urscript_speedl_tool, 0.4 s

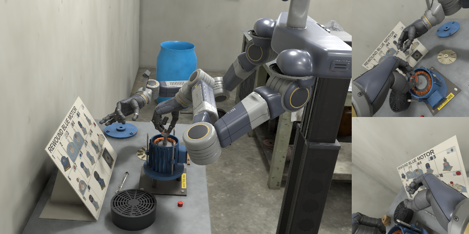R -141 660 1362, 19 21 -96, -98 0 -19, 22, tips 15 26 124, 21 63 125, 4 64 125, -18 145 98, -39 124 84. L -1 670 1314, -3 100 1, 96 3 -27, 13, tips 15 -32 125, 24 -60 125, 6 -60 125, -10 -40 66, -22 -39 59. Base. Camera 898, 2 43 90, 100 -5 0

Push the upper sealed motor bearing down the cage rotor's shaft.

speedl(in_tool([0.000, -0.001, 0.000, 0.00, 0.00, 0.00]), a=5) # right
rq_move(195) # right
set_thumb([0.000, 0.000, 0.000]) # right
set_index([0.000, 0.000, 0.000]) # right
set_middle([0.000, 0.000, 0.000]) # right
set_ring([0.000, 0.000, 0.000]) # right
set_little([0.000, 0.000, 0.000]) # right
speedl(in_tool([-0.002, 0.001, 0.026, 0.01, 0.00, 0.00]), a=5) # left
rq_move(223) # left
set_thumb([0.001, -0.004, -0.002]) # left
set_index([-0.003, 0.000, 0.000]) # left
set_middle([0.000, 0.000, 0.000]) # left
set_ring([0.000, 0.000, 0.000]) # left
set_little([0.000, 0.000, 0.000]) # left
set_base([0.000, 0.000, 0.000])
